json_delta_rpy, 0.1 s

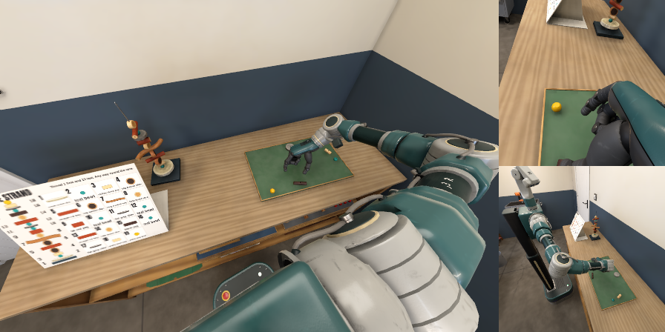R 370 -387 108, -32 27 -91, 58 81 4, 42, tips 15 7 124, 15 86 125, 7 43 74, -10 40 66, -21 39 59. Base. Head -28 55. Camera 116 -40 689, 51 -26 -82, -46 -89 0

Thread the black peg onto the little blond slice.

{"arm": {"position": {"x": -6.9, "y": -9.4, "z": -15.0}, "rotation": {"roll": -1.0, "pitch": -0.8, "yaw": 1.6}}}
